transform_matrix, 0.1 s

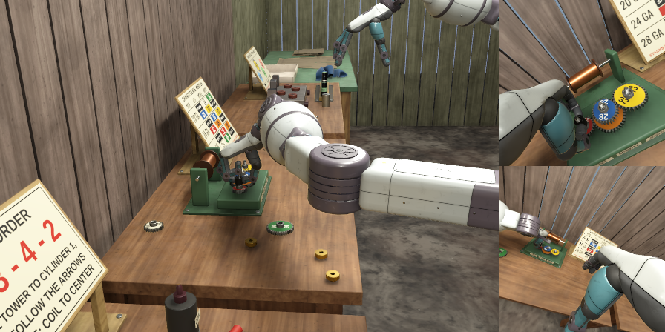R 618 -461 1232, 0 0 -100, 100 0 0, 119, tips 21 -14 152, 30 130 154, 6 130 155. L 930 -177 915, 3 -1 -100, -98 -18 -3, 7, tips 24 -37 133, 27 -74 135, 9 -56 79. Camera 427 1154 1483, 31 -89 -34, -95 -32 -4
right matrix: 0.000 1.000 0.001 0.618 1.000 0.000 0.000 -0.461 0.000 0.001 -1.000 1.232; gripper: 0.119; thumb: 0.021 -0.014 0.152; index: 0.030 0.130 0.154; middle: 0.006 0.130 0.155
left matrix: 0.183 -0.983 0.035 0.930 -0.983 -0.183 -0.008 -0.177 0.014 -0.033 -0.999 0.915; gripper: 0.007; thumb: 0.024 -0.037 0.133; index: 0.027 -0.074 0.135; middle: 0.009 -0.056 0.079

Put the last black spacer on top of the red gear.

right matrix: 0.000 1.000 0.000 0.618 1.000 0.000 0.000 -0.462 0.000 0.000 -1.000 1.232
left matrix: 0.182 -0.983 0.034 0.931 -0.983 -0.183 -0.007 -0.178 0.013 -0.032 -0.999 0.910; gripper: 0.000; thumb: 0.025 -0.046 0.130; index: 0.028 -0.066 0.131; middle: 0.009 -0.055 0.079
